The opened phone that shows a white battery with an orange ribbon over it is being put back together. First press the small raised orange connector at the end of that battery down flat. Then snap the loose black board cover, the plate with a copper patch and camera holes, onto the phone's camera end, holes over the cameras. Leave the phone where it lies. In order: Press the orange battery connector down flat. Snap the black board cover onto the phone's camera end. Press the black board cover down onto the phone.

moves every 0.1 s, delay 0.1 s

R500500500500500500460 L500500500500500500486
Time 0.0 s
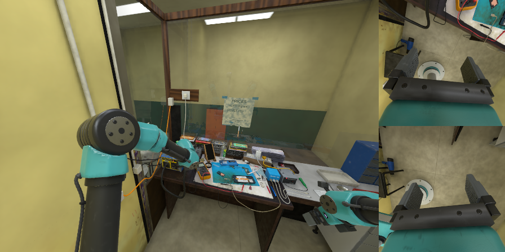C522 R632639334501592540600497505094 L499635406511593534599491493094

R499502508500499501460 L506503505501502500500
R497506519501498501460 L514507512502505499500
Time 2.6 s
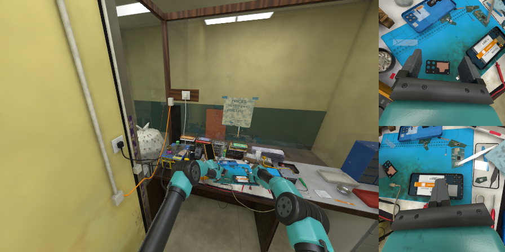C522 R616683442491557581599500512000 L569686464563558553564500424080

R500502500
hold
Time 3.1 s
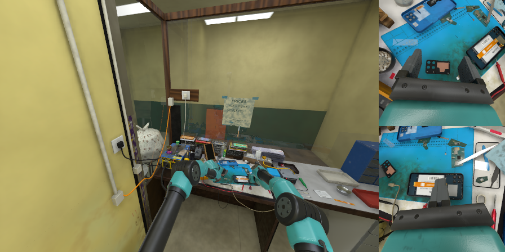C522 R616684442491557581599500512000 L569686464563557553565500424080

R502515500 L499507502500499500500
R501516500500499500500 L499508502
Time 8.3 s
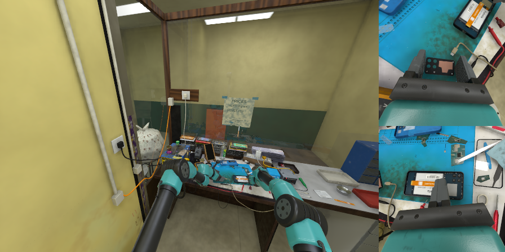C522 R617687442490557581599500512000 L564693452576557531538500407065

R499498500500500500540
R497497501500499500540
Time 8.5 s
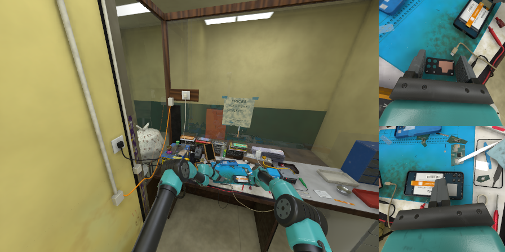C522 R617686442490557581599500512004 L564693452576557531538500407070

R494496501500499500540 L499498500
R490496502499499500532 L498490500
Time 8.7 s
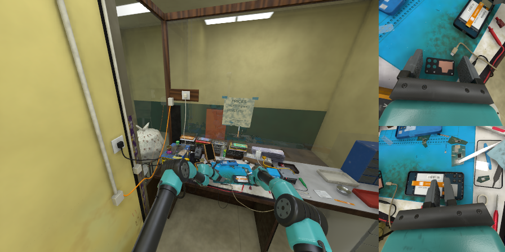C522 R616686443489557581599500513022 L564693451576557531538500407076

R485495503499498500500 L494480500500501500500
R477496504499496500500 L484469499500502500500
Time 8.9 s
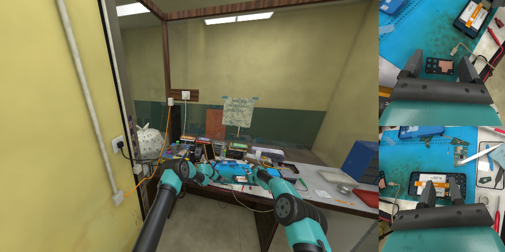C522 R613685443489558581599500514040 L563690452576557531538500407076

R470495505498495499500 L473461498500502500500
R461496507498495499500 L464463497500502500500
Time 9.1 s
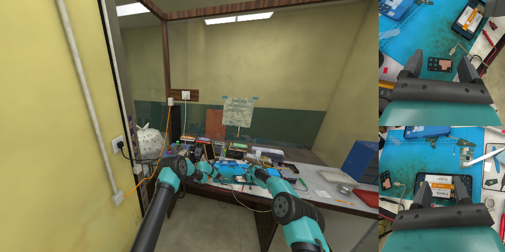C522 R608684444486559580598500517049 L558682451576557530536500407076

R456498508498494499500 L459468497500503500500
R453500509498493500500 L454472497
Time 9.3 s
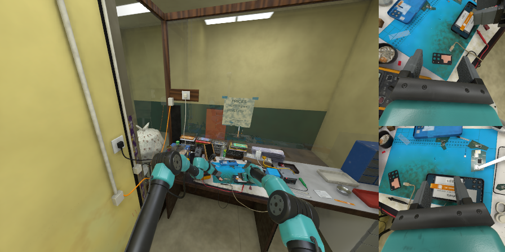C522 R599683446483560578598499521049 L550675451577557529535500406076

R453500509498494500500 L453475497499503500500
R454502509497494499500 L453478497499503500500
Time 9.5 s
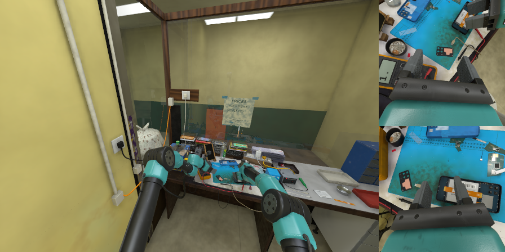C522 R589683448479561576596500527049 L540669450577557528534500406076

R453504508497493499500 L451480497500502500500
R455506508498493499500 L457484497500502500500
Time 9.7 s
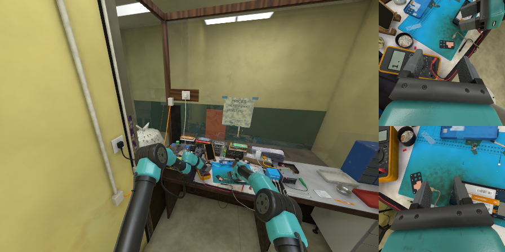C522 R578683449476563574595499531049 L529664449578558526532500405076

R456509508498494500500 L463487498500502500500
R467512506498496500500 L474491498
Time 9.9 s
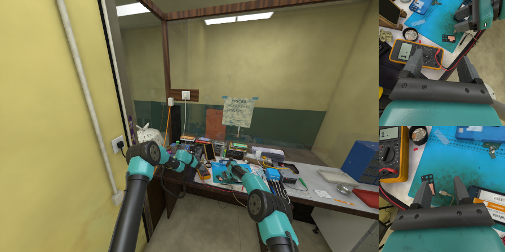C522 R568685451473565571593499536049 L520660449578557525530500405076

R480512504499497500500 L483494499500501500500
R490510502 L492498500
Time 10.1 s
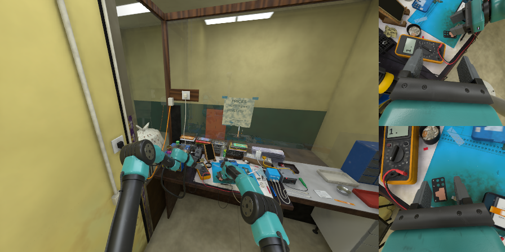C522 R562688452471566570592500539049 L515658448578557525530500405076

R497507500
R501504500 L500499500
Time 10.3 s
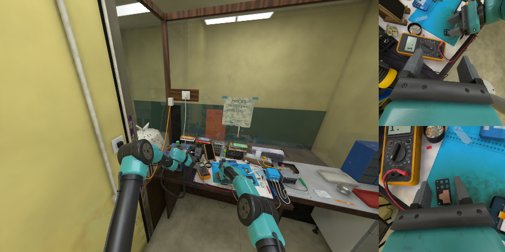C522 R560690453470566569592500539049 L514658448578557524529500404076

R501503500
hold
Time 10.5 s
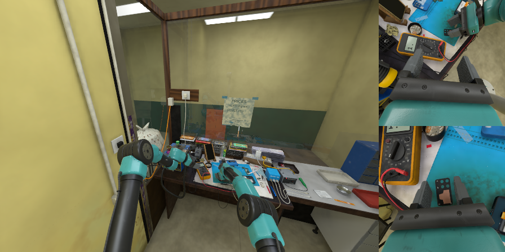C522 R560690453470566569592500539049 L514658448578557524529500404076

hold
R500500500
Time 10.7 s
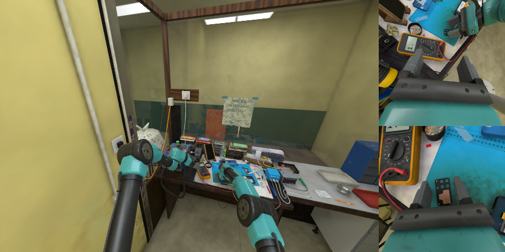C522 R560691453470566569592500539049 L514658448578557524529500404076

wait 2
R499501501500499500500
R498503501500498500500
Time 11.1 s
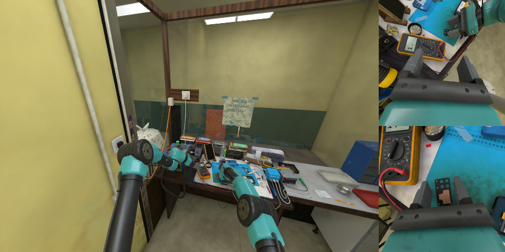C522 R560691453470566569592500539049 L514658448578557524529500404076

R499504500
R500504500
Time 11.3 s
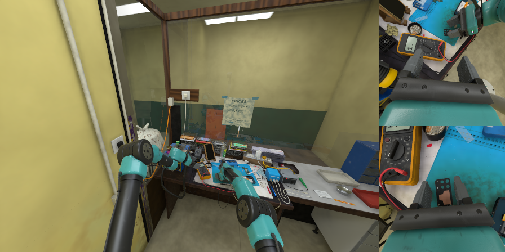C522 R560691453469566569591500541049 L514658448578557524529500404076

R500503500
R500503500
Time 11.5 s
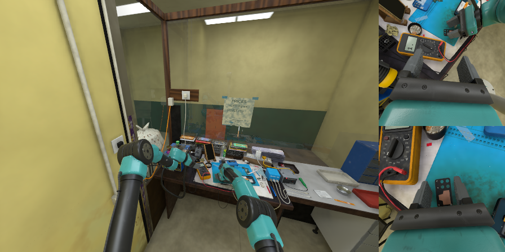C522 R560692453469566569591500541049 L514658448578557524529500404076

R500503500
R500503500
